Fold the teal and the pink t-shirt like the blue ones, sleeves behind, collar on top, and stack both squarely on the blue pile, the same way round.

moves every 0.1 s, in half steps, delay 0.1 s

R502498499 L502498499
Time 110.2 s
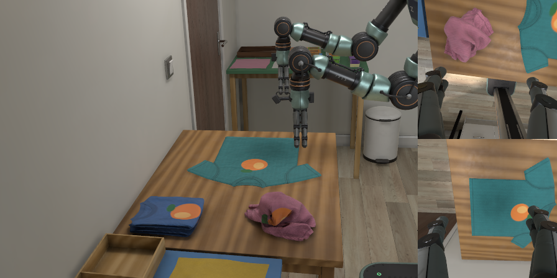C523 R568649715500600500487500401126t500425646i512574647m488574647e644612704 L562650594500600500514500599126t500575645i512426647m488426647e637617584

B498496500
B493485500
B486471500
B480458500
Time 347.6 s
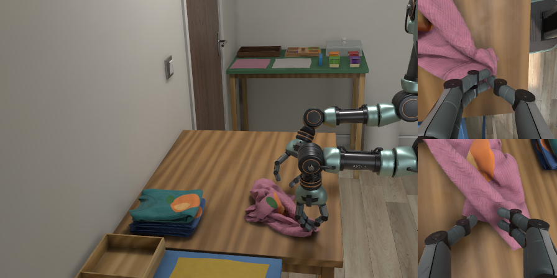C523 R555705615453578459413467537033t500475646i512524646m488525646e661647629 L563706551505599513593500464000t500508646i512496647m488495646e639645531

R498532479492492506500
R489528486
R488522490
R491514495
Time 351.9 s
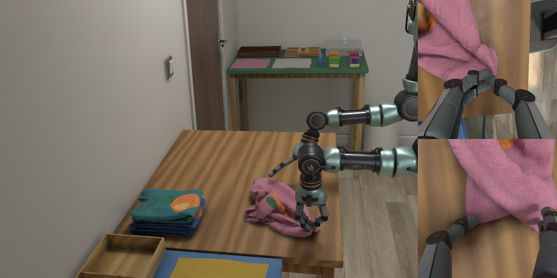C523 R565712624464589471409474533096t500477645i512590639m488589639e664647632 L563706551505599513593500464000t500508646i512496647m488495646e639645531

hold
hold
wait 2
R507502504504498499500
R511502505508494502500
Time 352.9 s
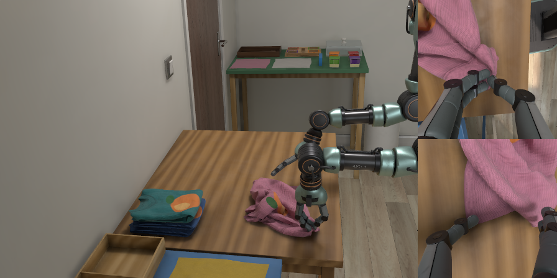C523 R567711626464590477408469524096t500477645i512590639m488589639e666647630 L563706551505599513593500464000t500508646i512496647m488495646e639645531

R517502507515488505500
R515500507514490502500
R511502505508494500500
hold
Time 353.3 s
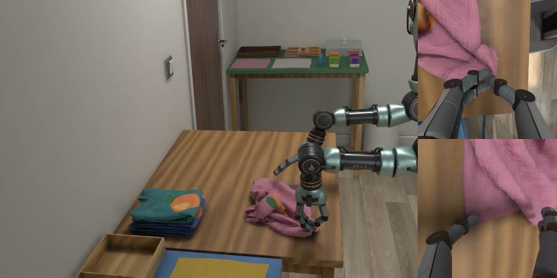C523 R569711628463591482407465515096t500477645i512590639m488589639e669647628 L563706551505599513593500464000t500508646i512496647m488495646e639645531

R506502502
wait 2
Ri500489506m500488506
Ri500491505m500490505
Ri500483508m500483508
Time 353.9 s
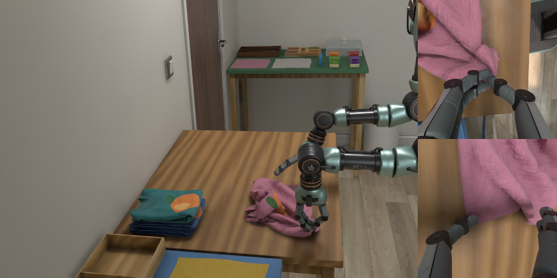C523 R569711628463591482407465514088t500477645i512583643m488582643e669647628 L563706551505599513593500464000t500508646i512496647m488495646e639645531

Ri500483507m500483507
Ri500483506m500483506
Ri500483505m500482505
Ri500482504m500482504
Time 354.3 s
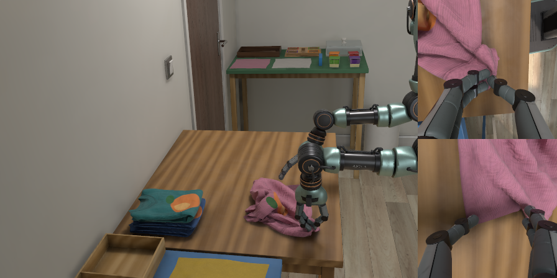C523 R569711628463591482407465514069t500477645i512564650m488563650e669647628 L563706551505599513593500464000t500508646i512496647m488495646e639645531

Ri500482503m500482503
Ri500484502m500484502
Ri500488500m500488500
Ri500491500m500492500
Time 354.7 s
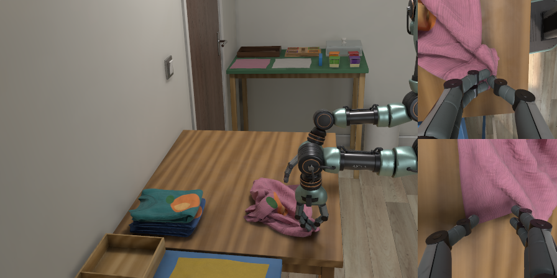C523 R569711628463591482407465514049t500478645i512545653m488544653e669647628 L563706551505599513593500464000t500508646i512496647m488495646e639645531

Ri500493499m500494499
Rt500497501i500517496m500518496
R504498499501498496500i500516494m500516494
R502496499500496492500i500511495m500512495
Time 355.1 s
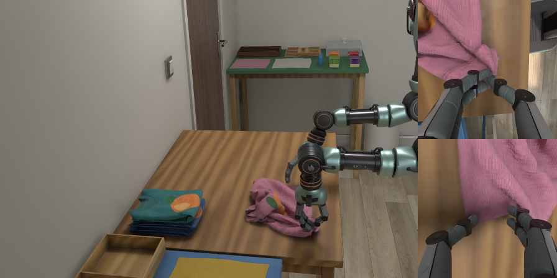C523 R569711628464592482407466514056t500478645i512551650m488551650e669647628 L563706551505599513593500464000t500508646i512496647m488495646e639645531

R501492498500494487500i500500497m500501497
R499490496500492485500i500492498m500493498
R499492496501490482500i500490499m500491499
R500494494500490479500i500489500m500490500
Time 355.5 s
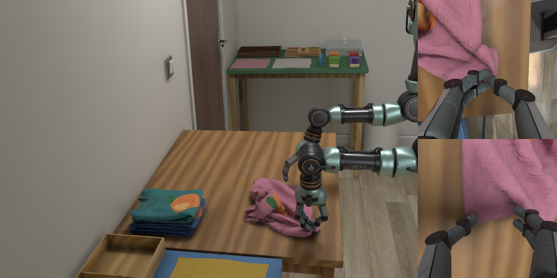C523 R569710627475595481403476508055t500475646i512547646m488548647e663647628 L563706551505599513593500464000t500508646i512496647m488495646e639645531

R498498493500490479500i500488500m500488500
R498502491500490479500i500488500m500488500
R498508493501490482500i500488500m500488500
R499510496500492485500i500488500m500488500
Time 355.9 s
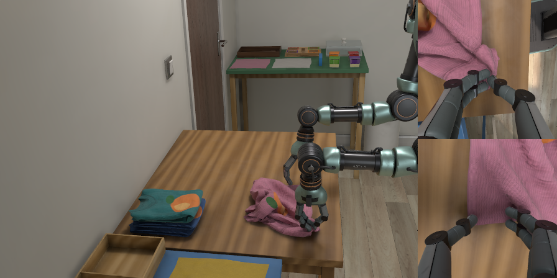C523 R569711625490597480400490501042t500475646i512534647m488535647e654645629 L563706551505599513593500464000t500508646i512496647m488495646e639645531

R501512498500496492500t500502500i500499500m500499500
R502510499t500512497i500495499m500495499
R502506499t500501500i500499500m500498500
Rt500503499i500494499m500495499
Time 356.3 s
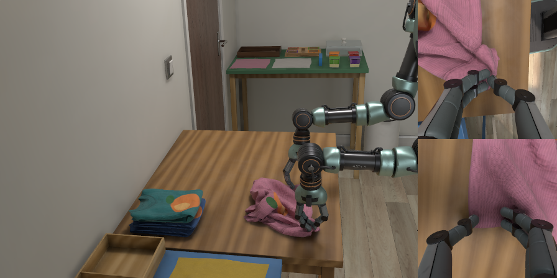C523 R569713625494598480400494499030t500481644i512528646m488529646e651645629 L563706551505599513593500464000t500508646i512496647m488495646e639645531

Rt500505499i500492499m500491499
Rt500506498m500492499
Rt500503499i500497500m500495500
Rt500501500i500498500m500497500
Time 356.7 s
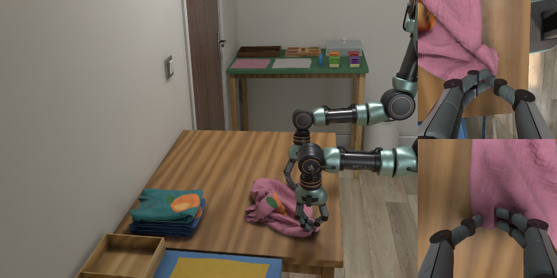C523 R569713625494598480400494499020t500485643i512521646m488522645e651645629 L563706551505599513593500464000t500508646i512496647m488495646e639645531

Rt500499501
Ri500500501m500499500
R502502501t500506498i500495499m500494499
R500502500t500514494i500489496m500488497
R498500501t500519491i500484494m500484495
R498500501t500516493i500487495m500486496
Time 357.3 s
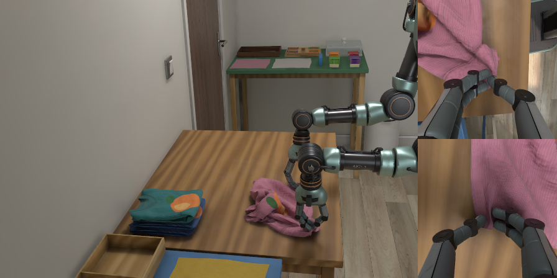C523 R568713625494598480400494499000t500495639i512512643m488513643e650645629 L563706551505599513593500464000t500508646i512496647m488495646e639645531

R496500501i500490497m500490497
R496498499i500492498m500490497
R496498499t500509496i500492498m500490497
R496498499t500510496m500489497
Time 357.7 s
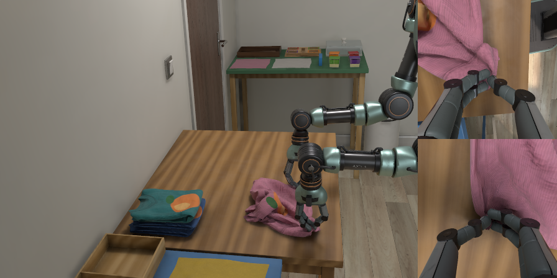C523 R567713625494598480400494500000t500497640i512508643m488511644e649644629 L563706551505599513593500464000t500508646i512496647m488495646e639645531

R494500500t500511495i500492497m500489496
R494500500t500512495i500491497m500488496
R496500501t500512494
R496500501i500490496m500487495
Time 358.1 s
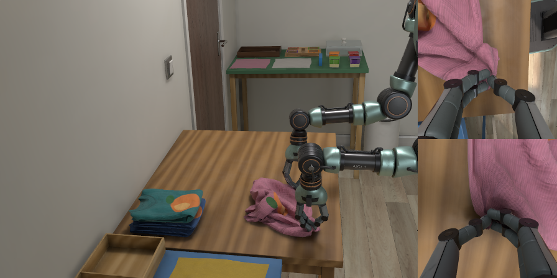C523 R566713625494598480400494500000t500498641i512507644m488511645e648644630 L563706551505599513593500464000t500508646i512496647m488495646e639645531

Rt500513493i500490496m500486495
R496500501i500490496
hold
Rt500514493i500490496m500486494
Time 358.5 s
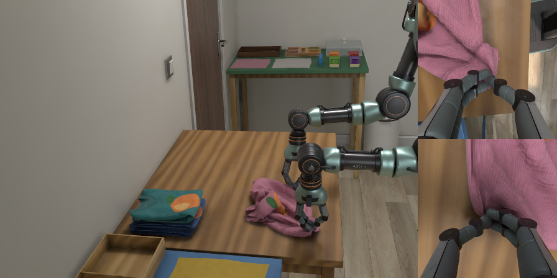C523 R565713625494598480400494500000t500498641i512506644m488511645e647644630 L563706551505599513593500464000t500508646i512496647m488495646e639645531

hold
Rt500514492m500485494
Rt500514492i500491496
Rt500515492
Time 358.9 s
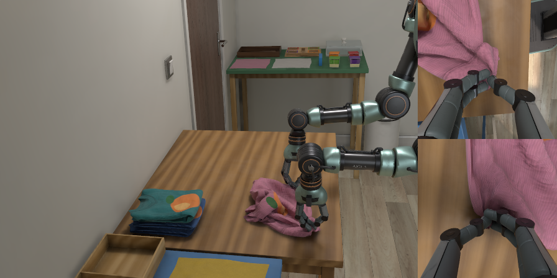C523 R565713625494598480400494500000t500499642i512502642m488512646e647644630 L563706551505599513593500464000t500508646i512496647m488495646e639645531

Rm500484493
hold
Rm500483493
L502496501
R502500501t500515491i500492497 L502494501
R502498501
R502496501 L500496500
Ri500492496 L500494500
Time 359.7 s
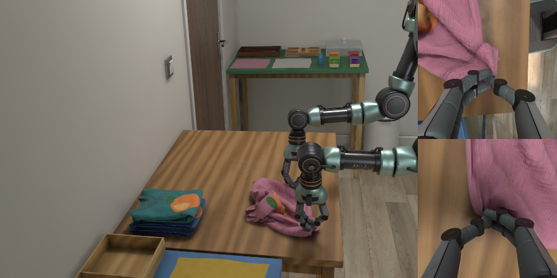C523 R565712625494598480400494500000t500499642i512502643m488512646e647644630 L564706551505599513593500464000t500508646i512496647m488495646e639645531

R502496499m500482493
R502492501 L502490501502498501500
R502488501500502500500 L500488500502494501500
R499484502500504500500t500516491m500482492 L498482501504492501500
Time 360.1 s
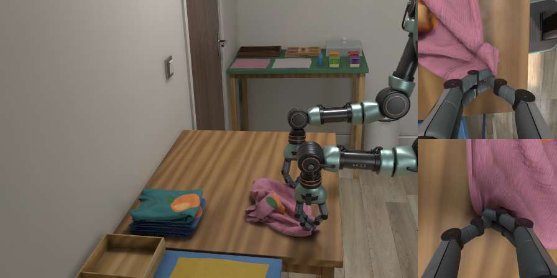C523 R565711625494598480400494500000t500499642i512502643m488512646e647644630 L563704551505599514594500465000t500508646i512496647m488495646e639645531

R499480504498506501500 L497478503504490501500
R498476506498508501500 L495472503505488504500
R500474506499508502500i500492496 L493468502505486504500
R499472504500508500500 L493466502505486504500
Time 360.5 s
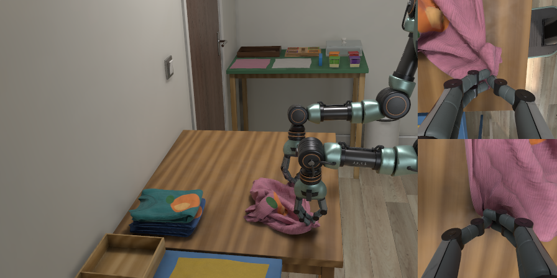C523 R564708626493598479400494504000t500499643i512502643m488512646e648644630 L562700552502599517596503472000t500508646i512496647m488495646e640646530

R499470504498508499500 L493466504508488502500
R497472503498508501500 L493470502508488502500
R499476504498508501500 L493472502506488502500
R501480504500506500500 L497476503503490503500
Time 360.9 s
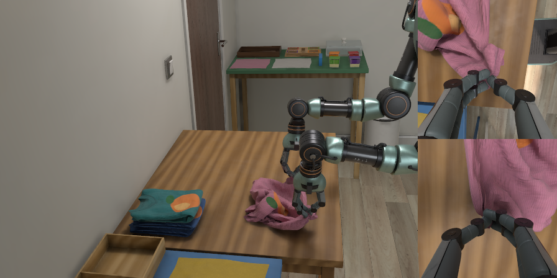C523 R563702627491597479401493510000t500499643i512501643m488512646e648644631 L560694552498598522598506481000t500508646i512496647m488495646e639646529

R501484504500504500500 L499482504503492503500
R499490502 L499490502
R500494500 L500494500
hold
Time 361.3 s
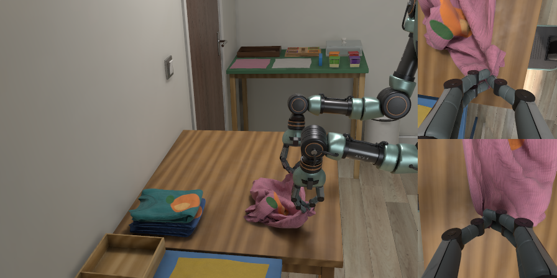C523 R563699628490597479401493513000t500499643i512501643m488512646e648644631 L559691553496597523599507486000t500508646i512496647m488495646e640646529

hold
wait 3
R500492500499502502500 L498488501501500502500
R498484501500502506500 L493474502503500505500
R493474504501500511500 L488460505502500509500
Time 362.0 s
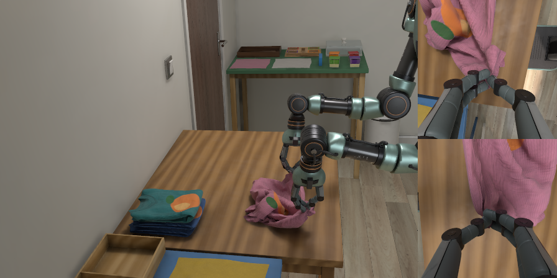C523 R563698627489597479401492514000t500499643i512501643m488512646e648644631 L559689553495597524599508486000t500508646i512496647m488495646e639646529

R490466505501498511500 L486452504501500511500
R488460507500500513500 L482444505503500511500
R486456506500500515500 L479438506504500514500
R484454506500500515500 L477436506504500514500
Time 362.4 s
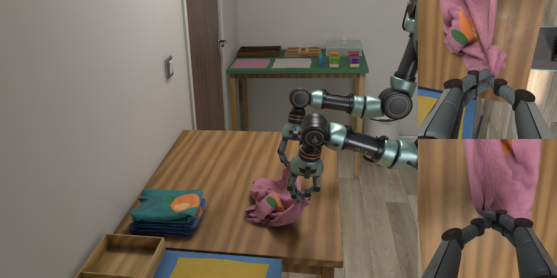C523 R560692629481596479402484513000t500499643i512501643m488512646e650645631 L555679554488596525598516486000t500508646i512496647m488495646e638645530

R484454506500500515500 L477438506504500514500
R484452506502500515500 L477438506504500514500
R486452506502498515500m500481492 L479438506504500514500
R484452506500498515500 L477436506504500514500
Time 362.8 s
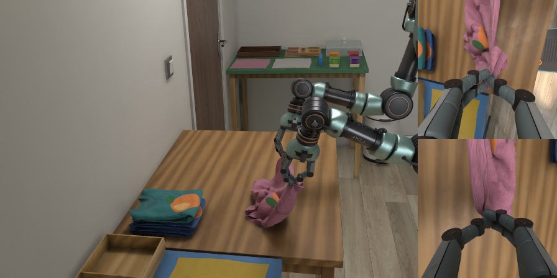C523 R556683630472594479404475513000t500499643i512501643m488512646e650645631 L550668555479594528596525487000t500508646i512496647m488495646e635644531

R484452506500500515500t500516490 L478438504504500514500
R481448507502500515500 L477438506504500516500
R482446505502500515500 L477438506504500516500
R484446506501500517500 L475438505503502518500
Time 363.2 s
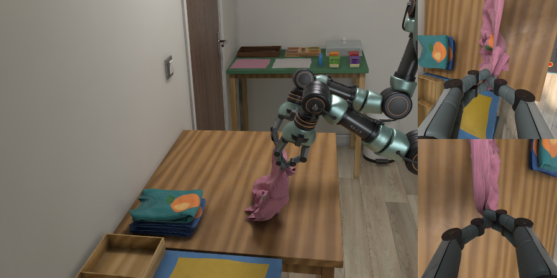C523 R552673631463590479407465512000t500499643i512502643m488512647e649644632 L545655556470591530593535487000t500508646i512496647m488495646e631643532

R484446506501500519500 L476436503504502520500
R481446507502498521500 L476438503504500520500
R479444506502498521500 L475440505504500520500
R479440506502500521500 L475438505504502520500
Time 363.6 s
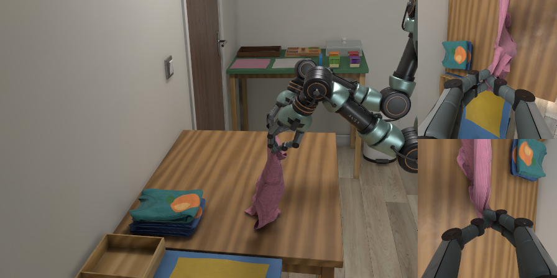C523 R547661632450584480414451511000t500499643i512502643m488512647e648644633 L538641557457584533586549488000t500507646i512496647m488495646e625641534

R479440506501500519500 L475438505506502521500
R479440506502498521500 L475438505506500521500
R481440507502498521500 L476440503504500520500
R481438507502500521500 L476438503504502520500
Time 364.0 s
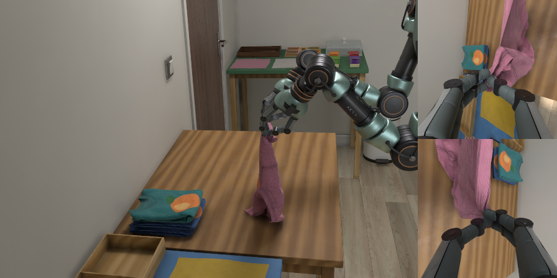C523 R542649633438576480422439510000t500499643i512502643m488512647e646644634 L532628559446576536578561489000t500507646i512497647m488495646e621639534

R480438504502500521500 L476436503504502520500
R480438502502498520500 L478436504504500520500
R480438502502498520500 L480436502504500520500
R482436505502500520500 L480436502502500520500
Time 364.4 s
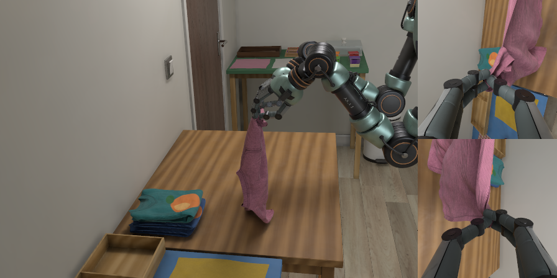C523 R537636634428567480431428509000t500499642i512502643m488512647e643643635 L527615560436567538569572491000t500507646i512497646m488495646e616636534

R484440504503500518500 L482436503503500518500
R482436503502500520500 L482434503503500518500
R482438503502500520500 L483438501503500518500
R485442502501500517500 L485442502503500518500
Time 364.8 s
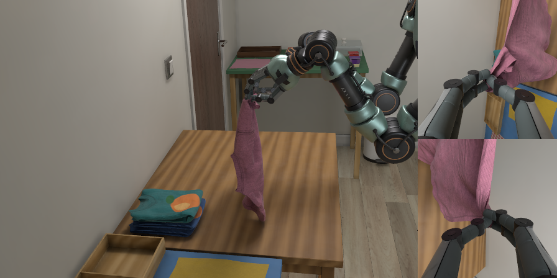C523 R533623635420557481441419508000t500499642i512502643m488512647e639641636 L522602560428557539559580492000t500507646i512497646m488495646e611633534

R487444502502500515500 L487446502503500518500
R491456502503500511500 L491456502502500513500
R494466500502500509500 L496466501502500509500
R498482499 L500480500
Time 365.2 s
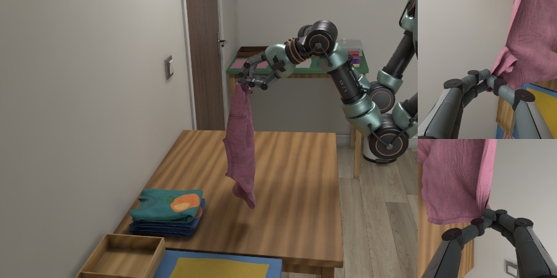C523 R530613636415549482449414506000t500499642i512502643m488512647e636639636 L519592561423549540551586493000t500507646i512497646m488495646e607630535

hold
hold
L502498499
hold
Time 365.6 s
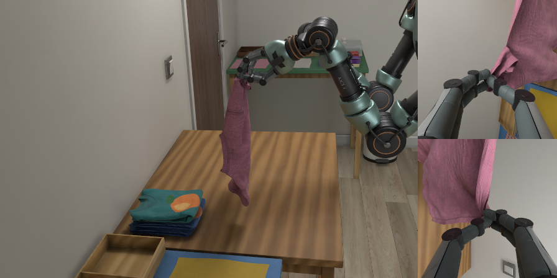C523 R529612635414548482450414507000t500499642i512502643m488512647e635639636 L519591561422548540550586493000t500507646i512497646m488495646e607630535

hold
hold
hold
hold
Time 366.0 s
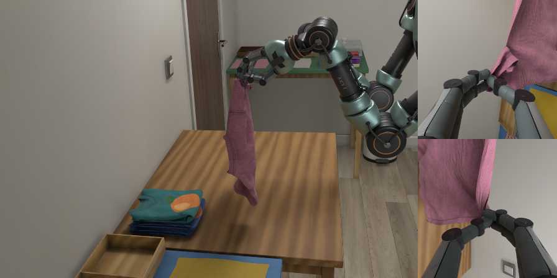C523 R529612635414548482450414507000t500499642i512502643m488512647e635639636 L519591561422548540550586493000t500507646i512497646m488495646e607630535

hold
R502496501
hold
B497498500
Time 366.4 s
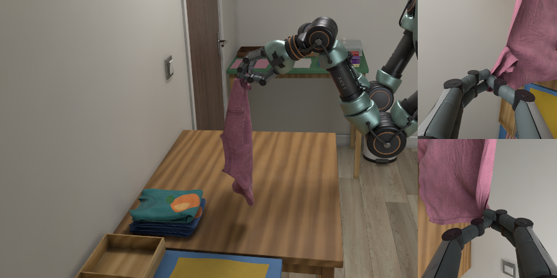C523 R529612636414548482450414507000t500499642i512502643m488512647e635639636 L519591561422548540550586493000t500507646i512497646m488495646e607630535

B492493500
B484487500
B477481500
L512492508 B470476500
